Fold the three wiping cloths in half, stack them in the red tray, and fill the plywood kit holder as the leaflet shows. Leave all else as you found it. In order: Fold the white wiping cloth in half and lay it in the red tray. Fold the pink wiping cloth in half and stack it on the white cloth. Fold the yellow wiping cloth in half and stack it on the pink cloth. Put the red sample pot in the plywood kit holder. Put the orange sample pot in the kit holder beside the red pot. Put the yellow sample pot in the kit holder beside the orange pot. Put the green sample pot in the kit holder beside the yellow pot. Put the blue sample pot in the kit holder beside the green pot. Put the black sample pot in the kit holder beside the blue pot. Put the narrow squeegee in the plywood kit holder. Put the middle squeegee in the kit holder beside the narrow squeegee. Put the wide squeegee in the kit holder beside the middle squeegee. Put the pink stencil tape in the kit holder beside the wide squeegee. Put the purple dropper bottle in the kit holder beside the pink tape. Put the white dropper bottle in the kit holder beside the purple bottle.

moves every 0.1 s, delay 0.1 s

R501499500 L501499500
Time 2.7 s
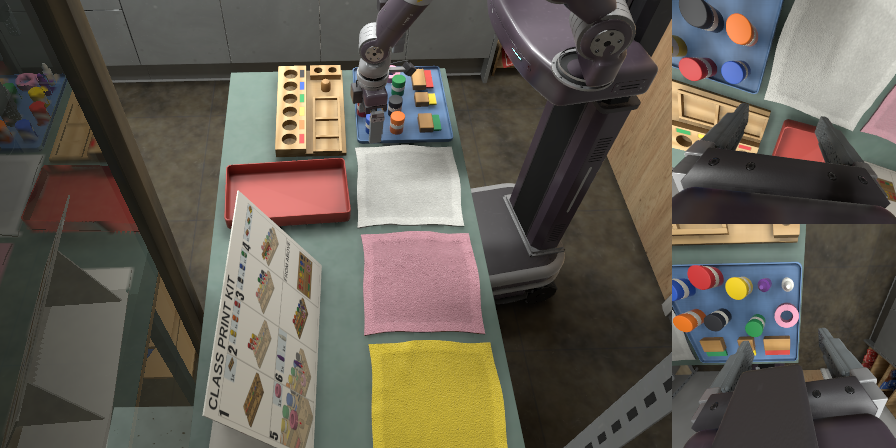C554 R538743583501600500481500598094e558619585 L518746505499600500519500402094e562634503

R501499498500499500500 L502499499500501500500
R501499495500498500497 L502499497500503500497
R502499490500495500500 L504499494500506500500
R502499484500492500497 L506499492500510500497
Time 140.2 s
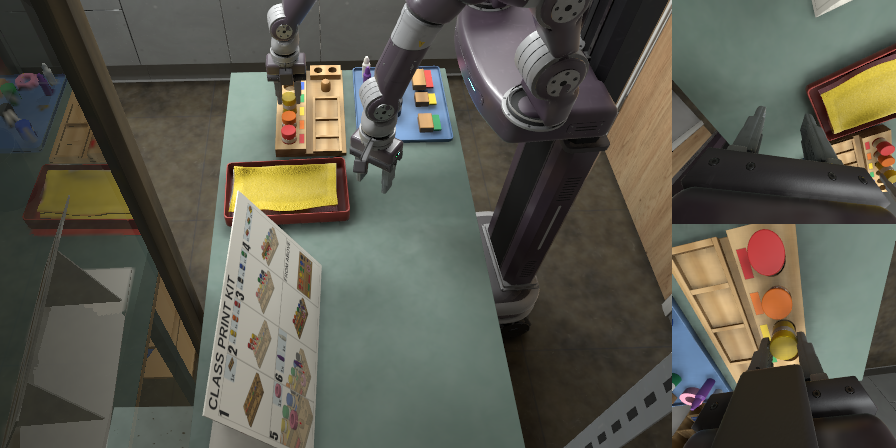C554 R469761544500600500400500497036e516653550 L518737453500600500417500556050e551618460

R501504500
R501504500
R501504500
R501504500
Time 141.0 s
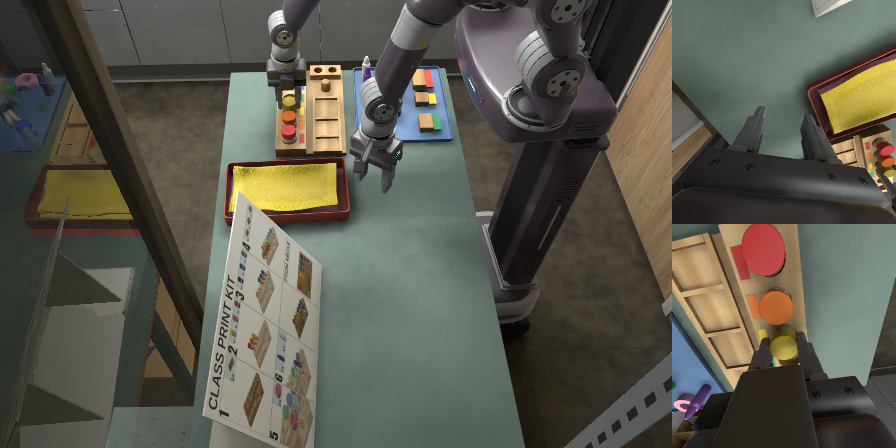C554 R469765544500600500400500497036e515656550 L518737453500600500417500556050e551618460

R501505500
R501499500
hold
hold
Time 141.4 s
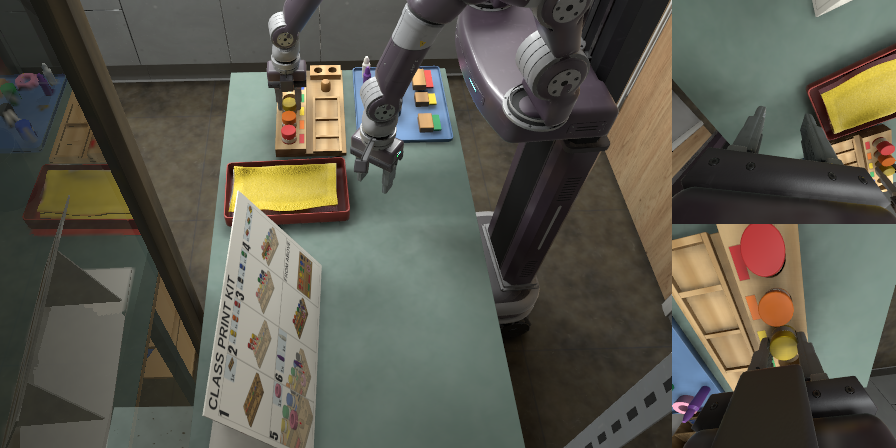C554 R469765544500600500400500497036e515656550 L518737453500600500417500556050e550618460

hold
hold
hold
R501499501500500500512
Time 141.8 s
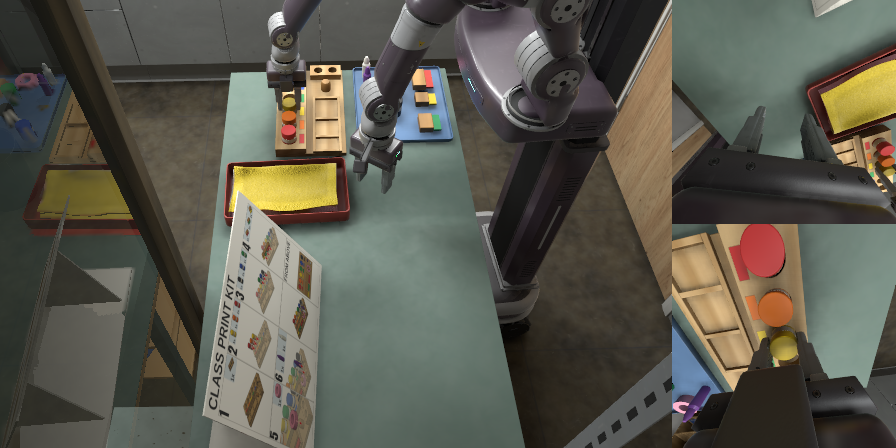C554 R469766544500600500400500497036e515656550 L518737453500600500417500556050e551618460

hold
hold
hold
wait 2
R501495500
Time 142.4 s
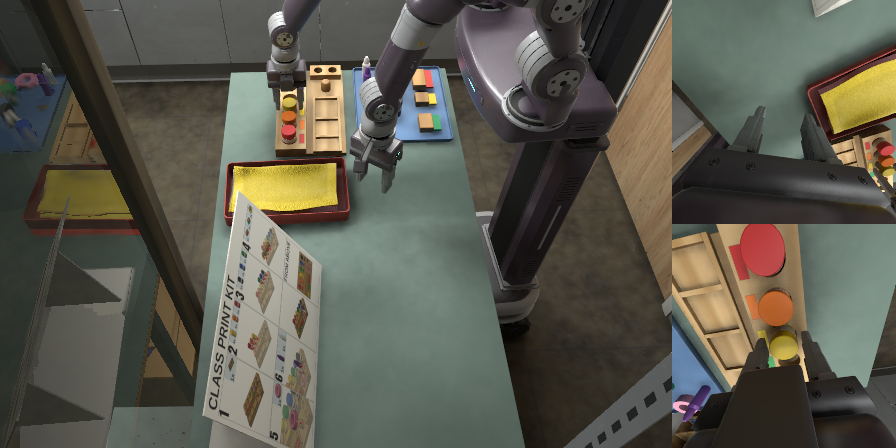C554 R469766544500600500400500497048e515656550 L518737453500600500417500556050e551618460

R501489500
R501480500
R503473501
R511470504
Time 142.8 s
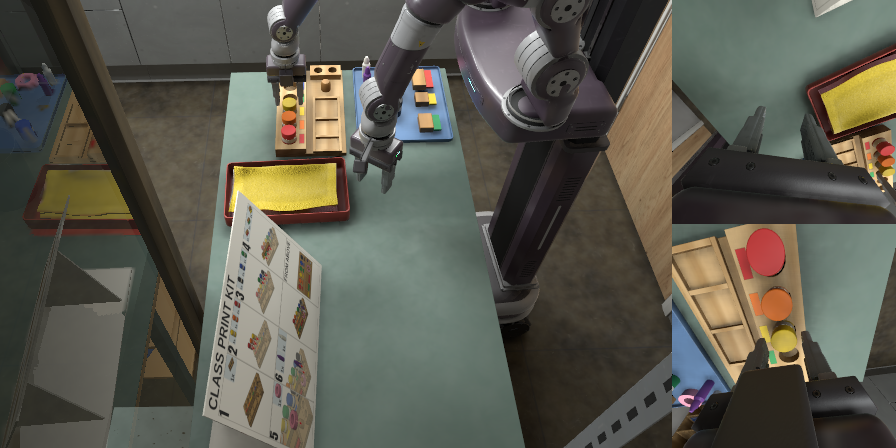C554 R469758544500600500400500497048e517650551 L518737453500600500417500556050e551618460

R521471508499500500500
R529476510
R534481512
R537489513
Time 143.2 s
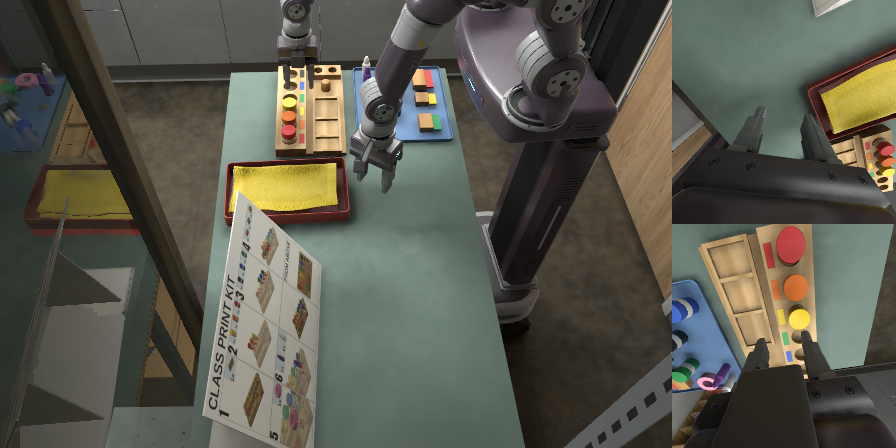C554 R480748547499600499400499497048e524636553 L518737453500600500417500556050e550618460

R538496514
R539500514
R539500514
R539500514501500500500
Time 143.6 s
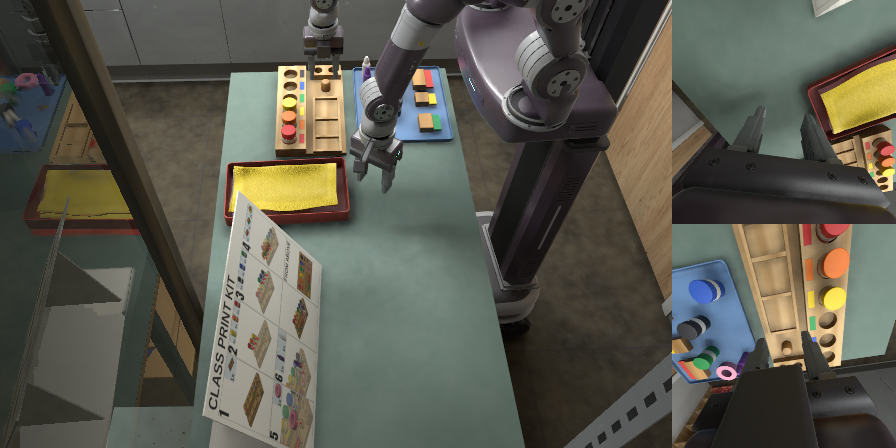C554 R496747553500600499400500497048e530629556 L518737453500600500417500556050e550618460

R539500514
R539501513
R539501513
R538501514
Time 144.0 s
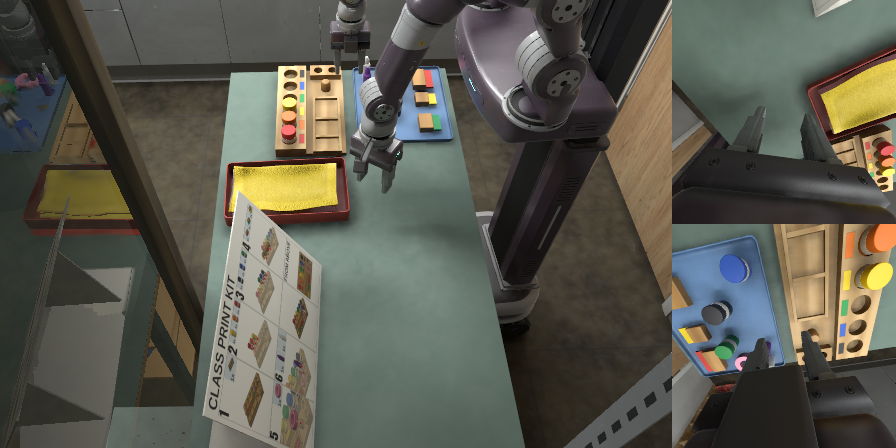C554 R512748558499600499400499497048e536625559 L518737453500600500417500556050e550618460

R538501514
R539502514
R538503513
R537507513
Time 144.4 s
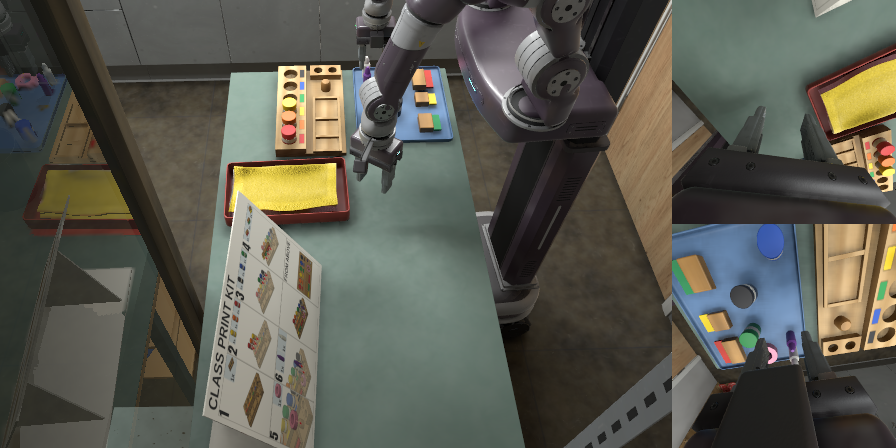C554 R528749563499600499400499497048e542623563 L518737453500600500417500556050e550618460

R535513512
R530518510
R523520507
R516516505
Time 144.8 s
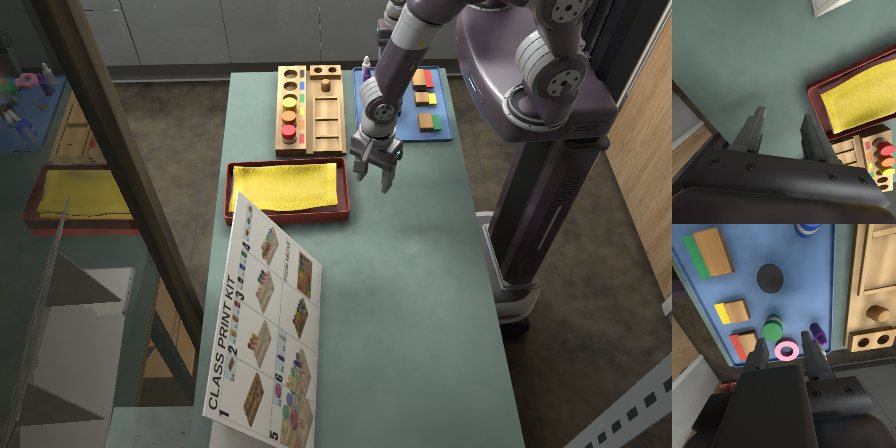C554 R540755567499600499400499497048e553629566 L518737453500600500417500556050e550618460

R511509503
R506504501
hold
hold
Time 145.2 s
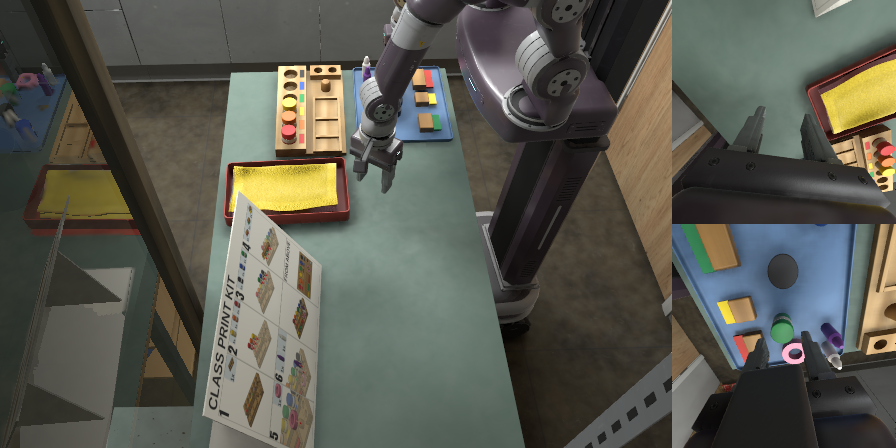C554 R542758568500600499400500497048e554632567 L518737453500600500417500556050e550618460

hold
R501501500
R501503500
R502506500
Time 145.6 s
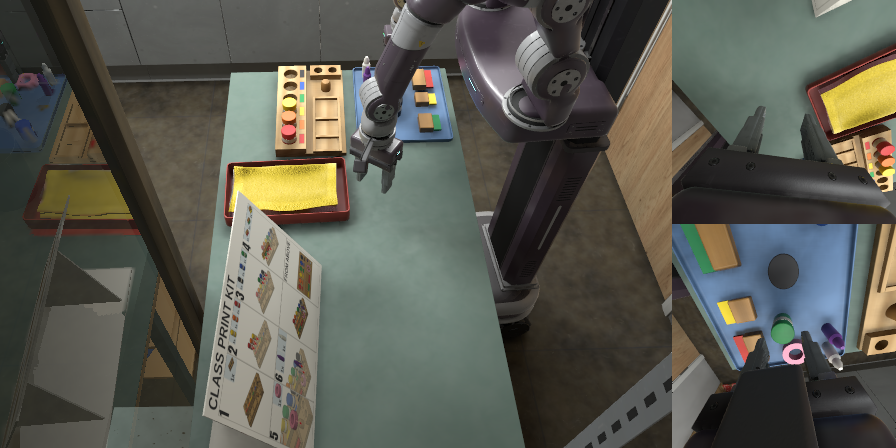C554 R542759568500600499400500497048e554633567 L518737453500600500417500556050e550618460

R503509500
R501512500
R501513500
R501513500
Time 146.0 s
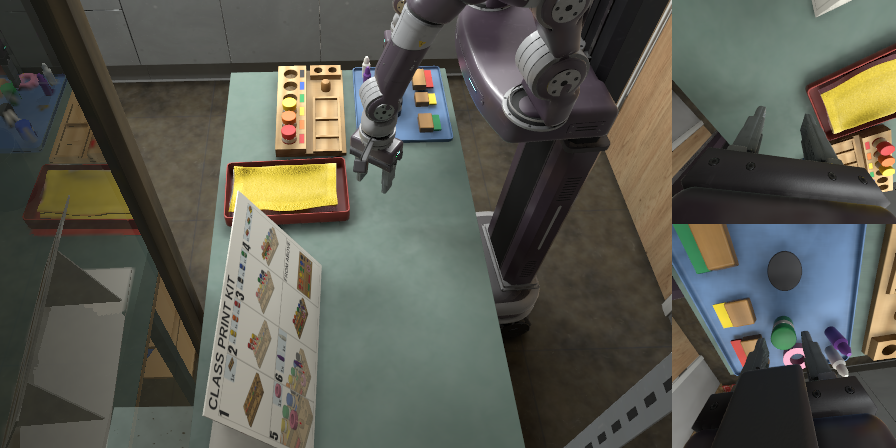C554 R543764568500600499400500497048e554638567 L518737453500600500417500556050e550618460

R501511500
R501508500
R501504500500500500500
R501501500
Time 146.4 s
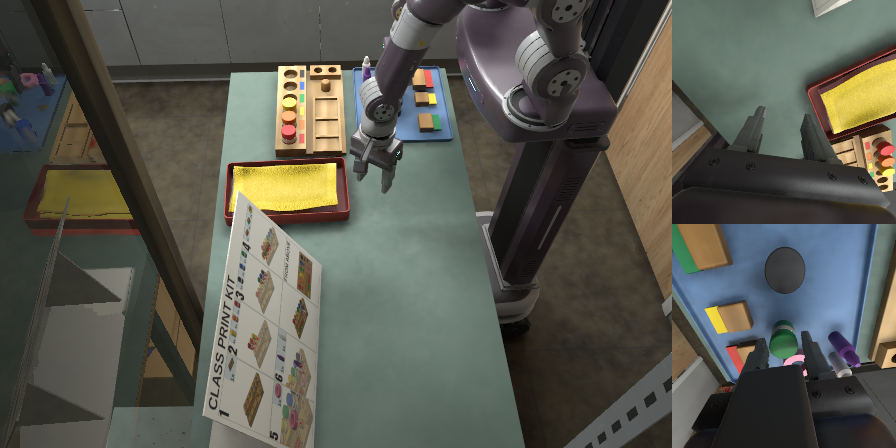C554 R543768568500600500400500497048e553641567 L518737453500600500417500556050e550618460

hold
hold
R501499500500500500496
hold
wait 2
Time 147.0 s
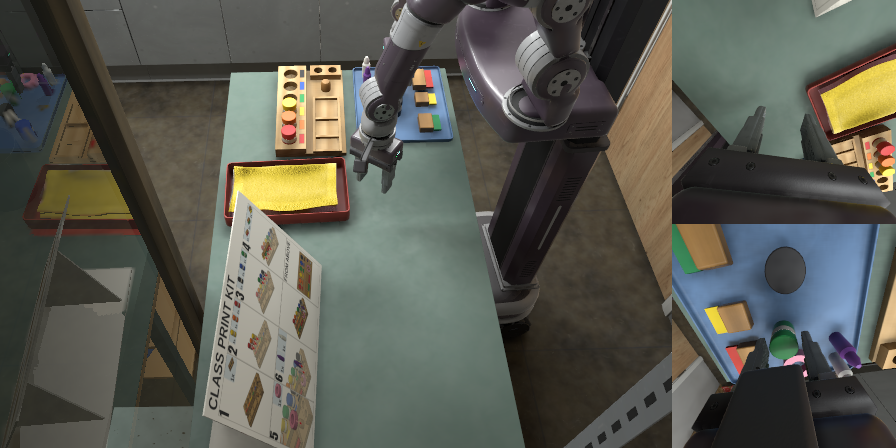C554 R543768568500600500400500497048e553641567 L518737453500600500417500556050e550618460

hold
R501499500500500500496
hold
R501500500500500500496
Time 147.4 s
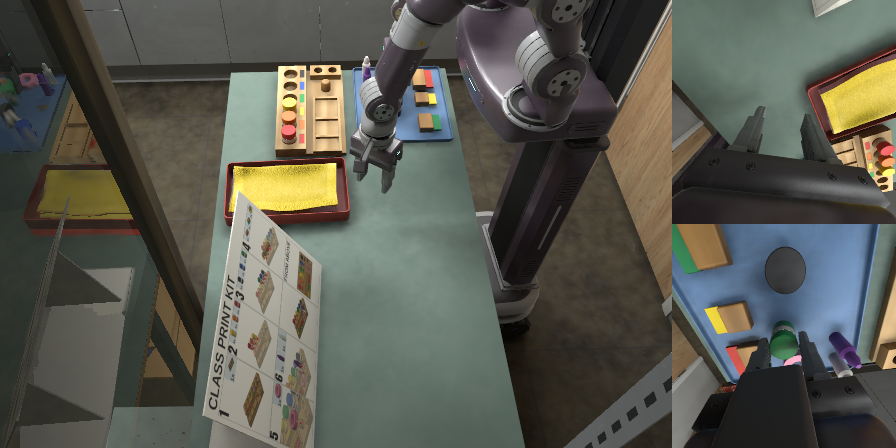C554 R543768568500600500400500497041e552641567 L518737453500600500417500556050e550618460

hold
R501499500500500500496
hold
R501499500500500501496
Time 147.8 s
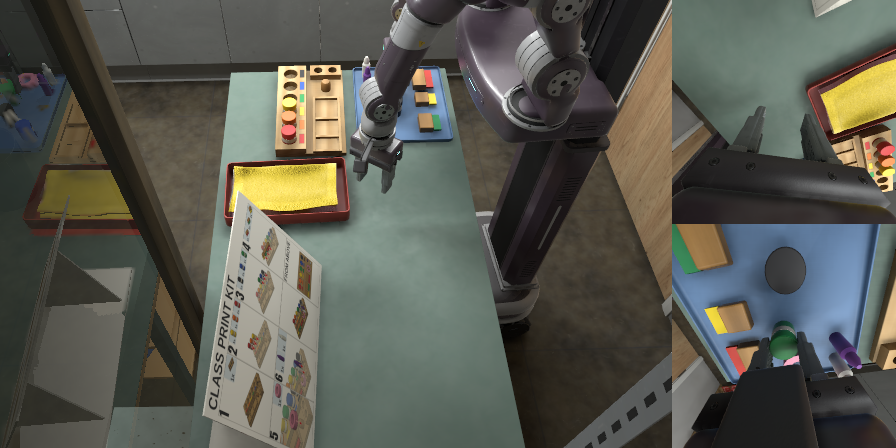C554 R543768568500600500400500497036e552641567 L518737453500600500417500556050e550618460

hold
hold
R500495500500500500505
R500490500
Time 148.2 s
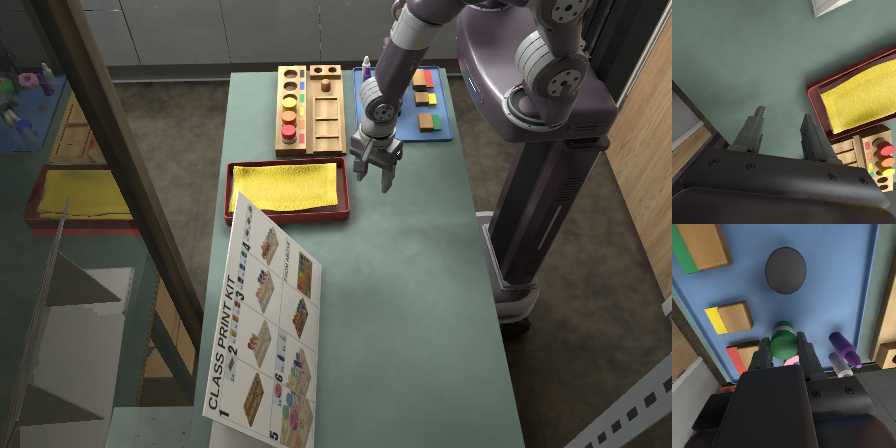C554 R543767568500600500400500497036e553641566 L518737453500600500417500556050e550618460

R500482500
R501475500
R498468500
R493466499
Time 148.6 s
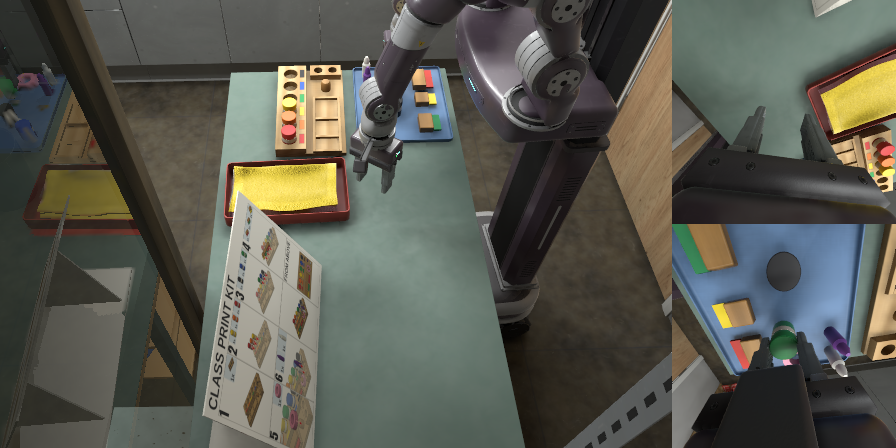C554 R543759568500600500400500497036e553631566 L518737453500600500417500556050e550618460

R483472497
R474480496
R467487495
R463492494
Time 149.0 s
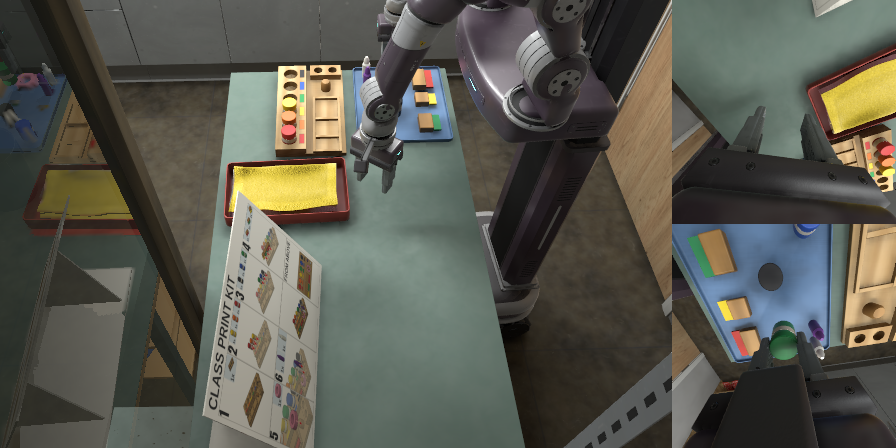C554 R534748567500600500400500497036e543622565 L518737453500600500417500556050e550618460

R463496493
R464497493
R464497493
R463497493
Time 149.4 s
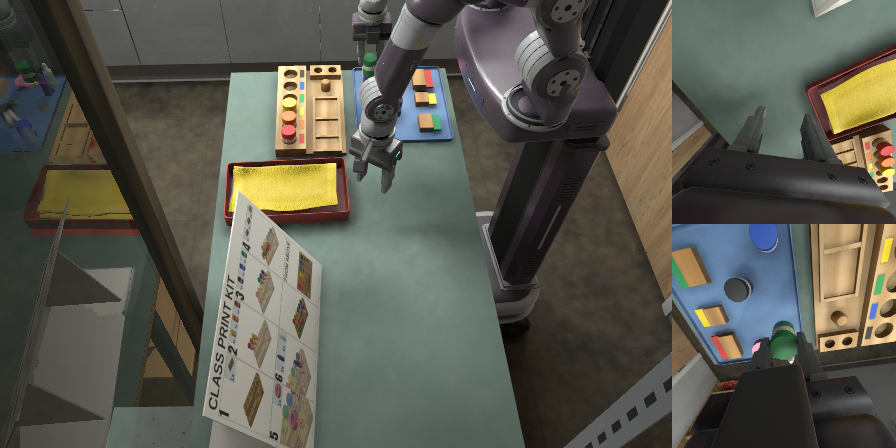C554 R518747564500600500400500497036e537623563 L518737453500600500417500556050e550618460

R463498493
R463499494
R464499494
R464500493499500501500
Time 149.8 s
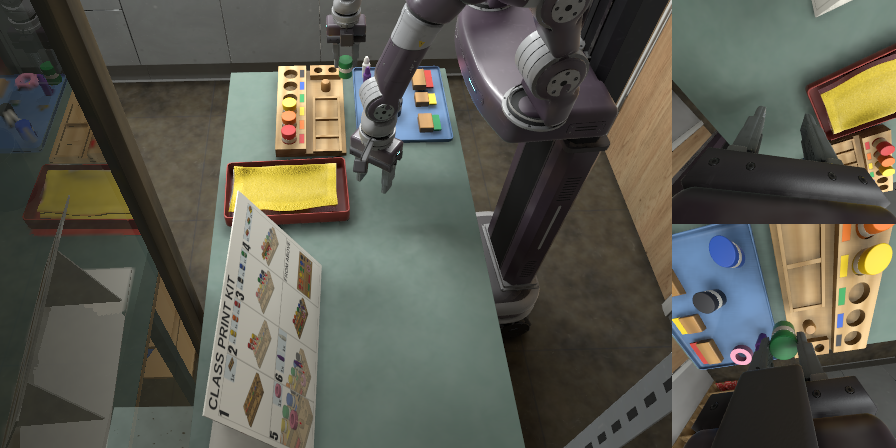C554 R502747562500600500400501497036e531627561 L518737453500600500417500556050e550618460

R464501493
R463502493
R463503493
R464504494
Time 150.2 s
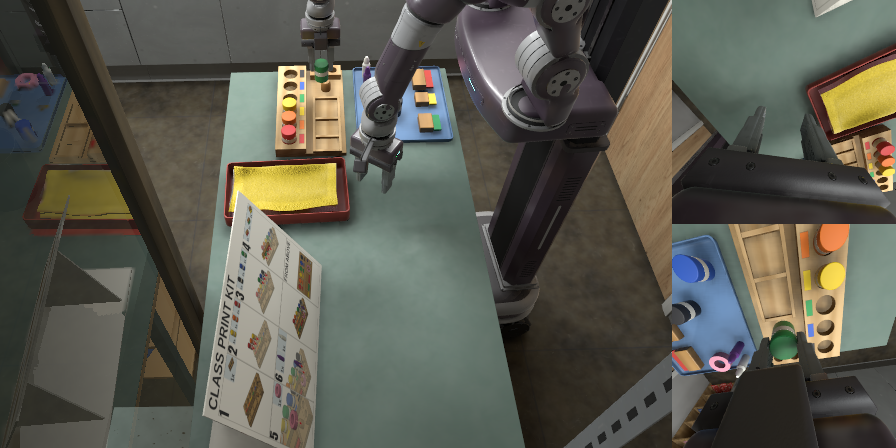C554 R486748559500600500400500497036e525634560 L518737453500600500417500556050e550618460

R465507494
R468511494
R476517495
R485520497
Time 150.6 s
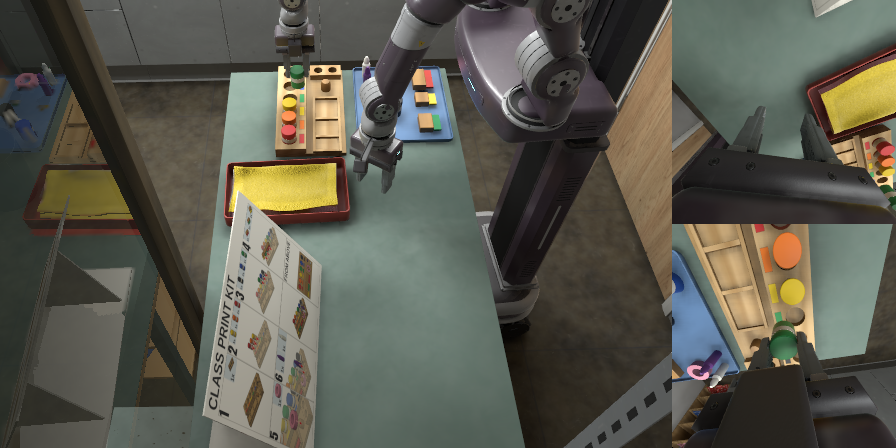C554 R472752557500600500400500497036e518644558 L518737453500600500417500556050e551618460

R493517499
R499511500
R501505501
hold
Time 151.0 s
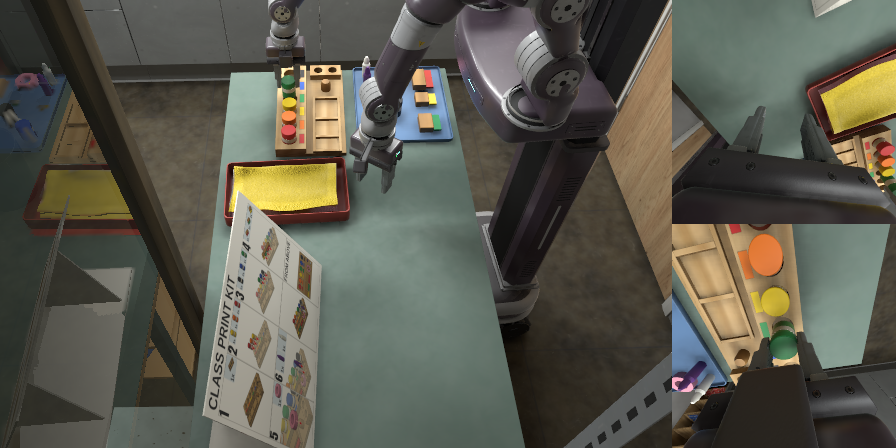C554 R469759556500600500400500497036e516649558 L518737453500600500417500556050e551618460

R501499500
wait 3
R502500500
R502502500
R502504500
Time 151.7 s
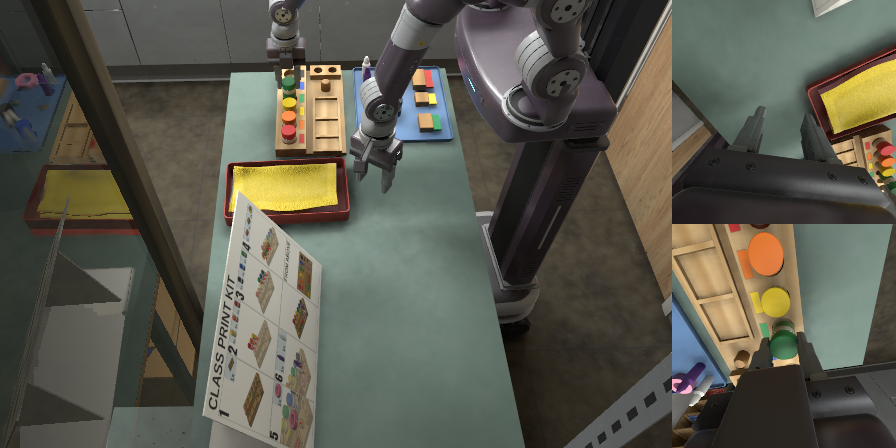C554 R469759556500600500400500497036e516650558 L518737453500600500417500556050e551618460

R501504500
R501504500
R501504500
R501504501
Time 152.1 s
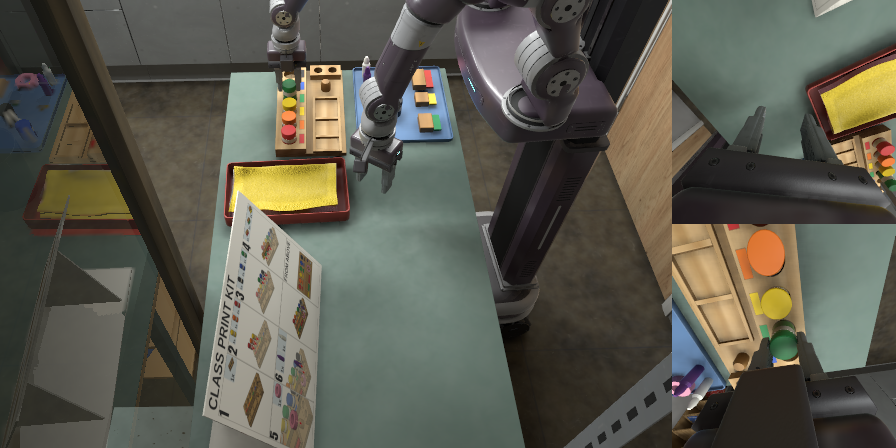C554 R469761556500600500400500497036e515652558 L518737453500600500417500556050e551618460

R501504501
R501504500
R501504500
R501504500
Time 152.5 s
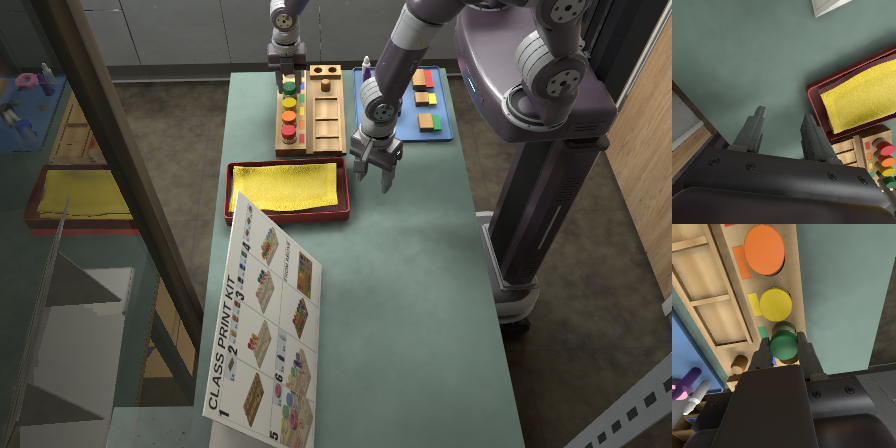C554 R469764556500600500400500497036e515653558 L518737453500600500417500556050e551618460

R501504500
R501504500
R501504500
R501504500
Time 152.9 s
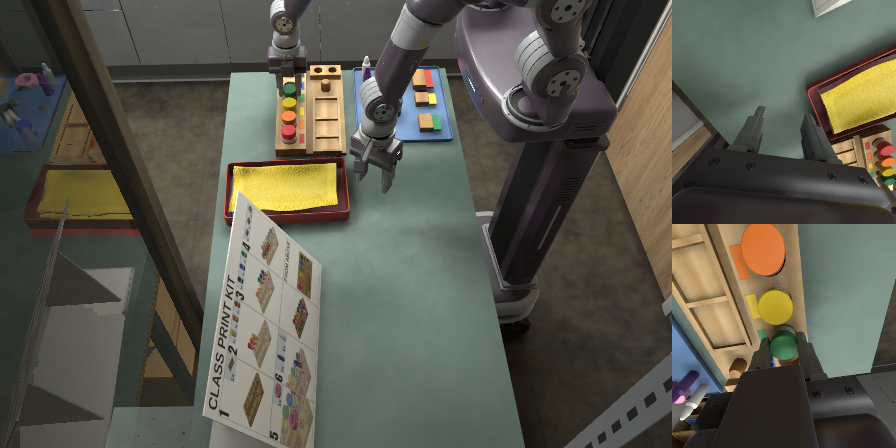C554 R469766556500600500400500497036e514655558 L518737453500600500417500556050e551618460

R501499500
hold
hold
hold
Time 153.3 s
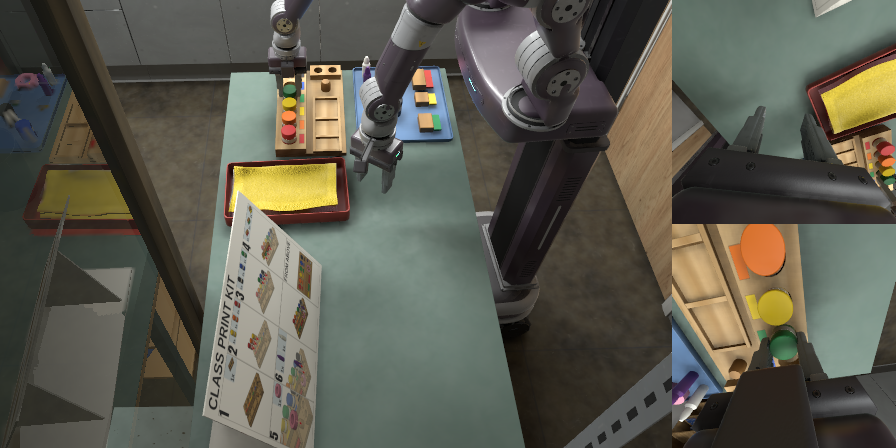C554 R469766556500600500400500497036e514655558 L518737453500600500417500556050e550618460

hold
hold
R501499500500500500512
hold
hold
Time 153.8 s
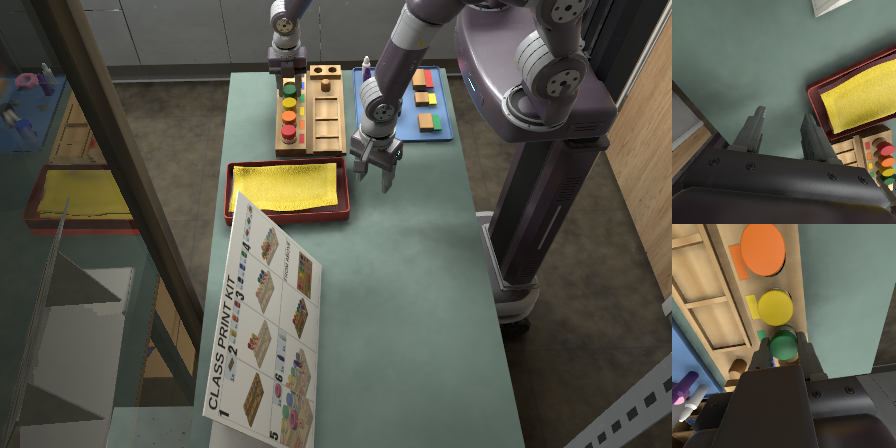C554 R469766556500600500400500497048e514655558 L518737453500600500417500556050e551618460

hold
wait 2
R501495501
R501490501
R501481500
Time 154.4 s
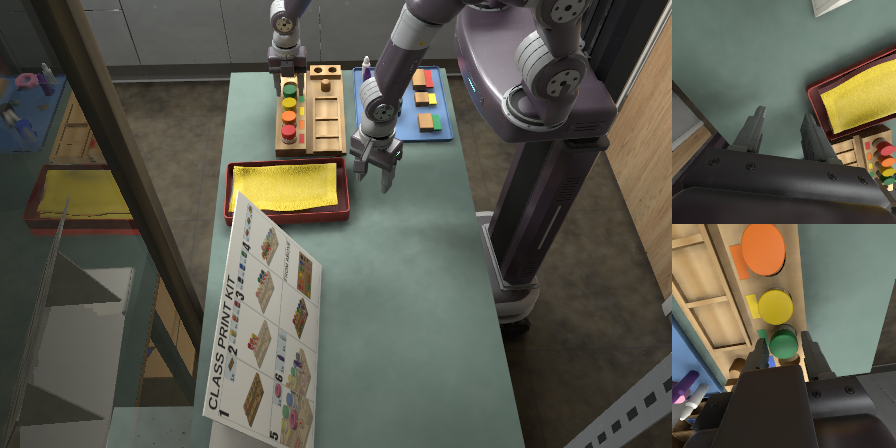C554 R469764557500600500400500497048e515653558 L518737453500600500417500556050e551618460

R503474499500500499500
R511471495
R521473492
R529479489
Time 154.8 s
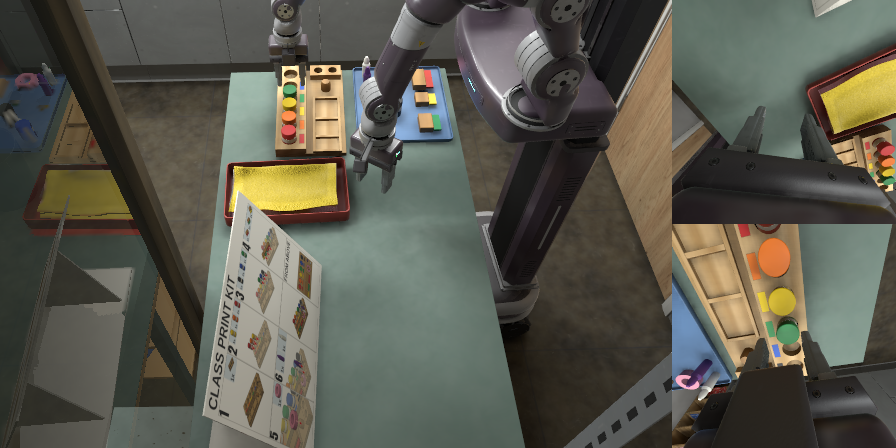C554 R473753555500600500400500497048e519643557 L518737453500600500417500556050e550618460

R533486486
R535494485
R536498485
R537500485
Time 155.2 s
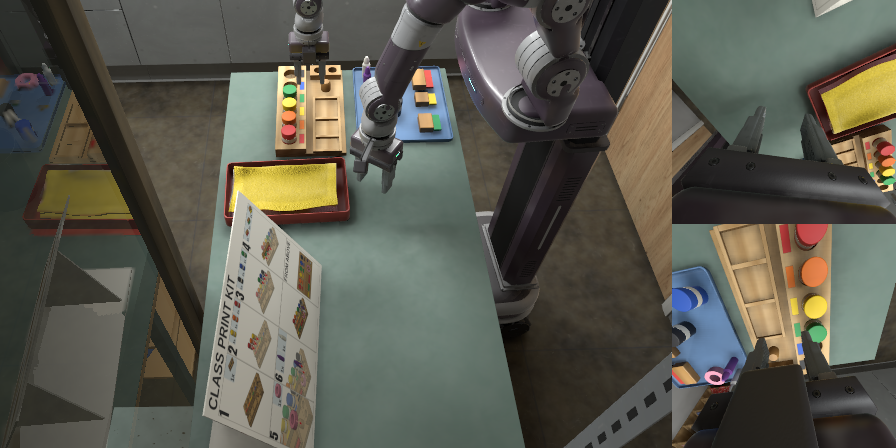C554 R487750548500600500400500497048e525634553 L518737453500600500417500556050e550618460

R537500485
R537501485
R537501485
R536501485
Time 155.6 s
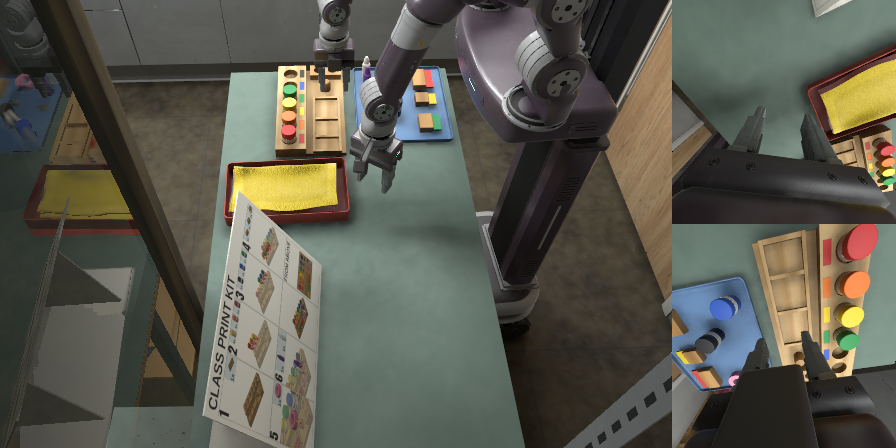C554 R502750542500600500400500497048e532630548 L518737453500600500417500556050e550618460

R535501485500500500500
R536504485
R535507486
R529512488
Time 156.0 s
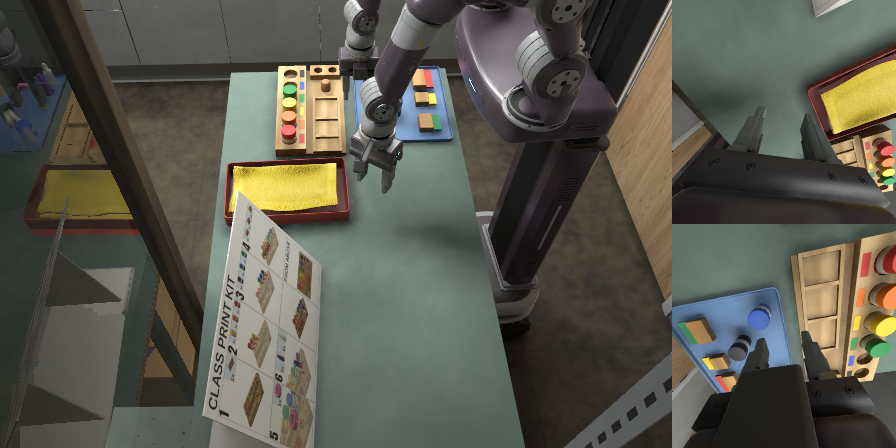C554 R517752535500600500400500497048e537628542 L518737453500600500417500556050e550618460

R522516491
R515514495
R509509497
R505503499
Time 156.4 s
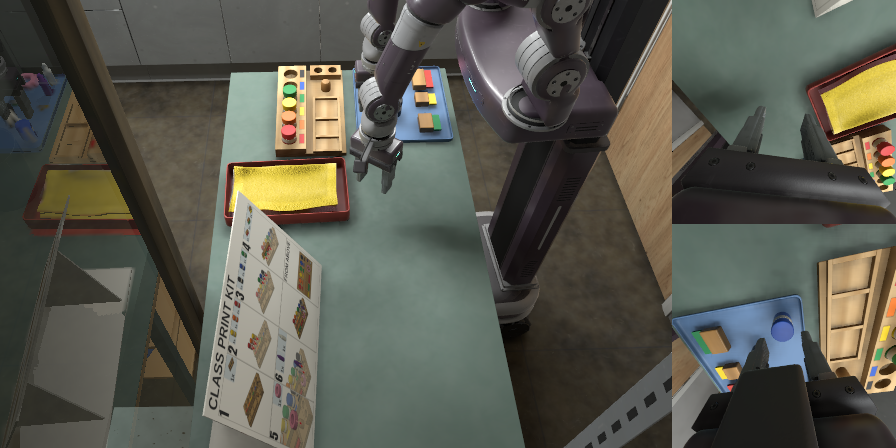C554 R523758532500600500400500497048e537632538 L518737453500600500417500556050e550618460

hold
R501499500
hold
hold
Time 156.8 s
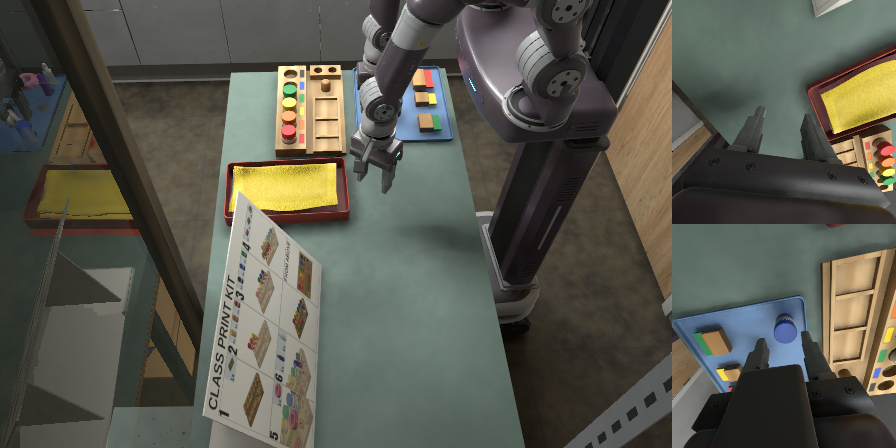C554 R524758532500600500400500497048e537632538 L518737453500600500417500556050e550618460

R500501501
R500503501
R499506501
R499509501
R500512501
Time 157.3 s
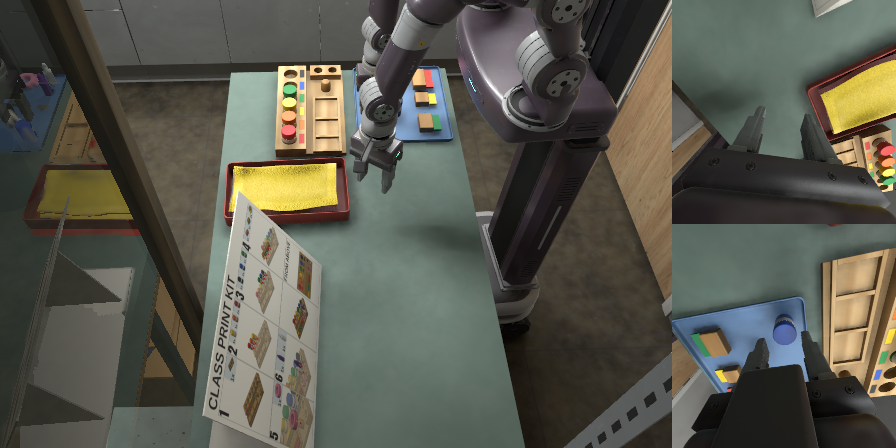C554 R523760532500600500400500497048e536635537 L518737453500600500417500556050e550618460

R500514500
R501513500
R501511501
R501508501
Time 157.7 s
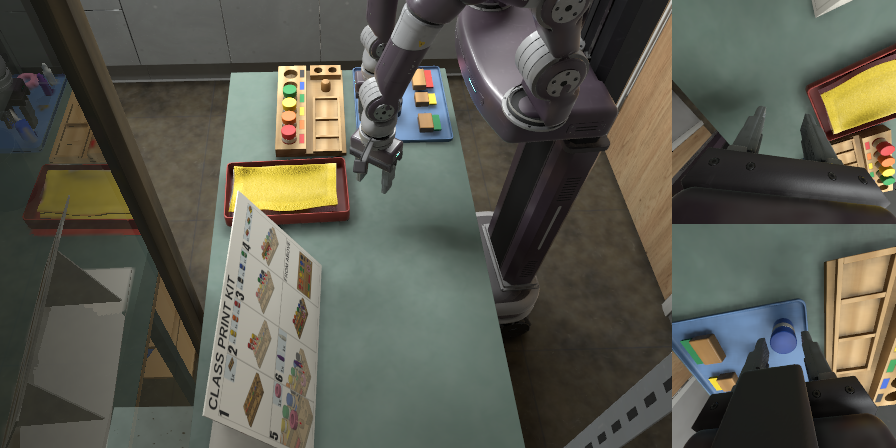C554 R523766532500600500400500497048e534640537 L518737453500600500417500556050e550618460

R500504500
R501501500
hold
hold
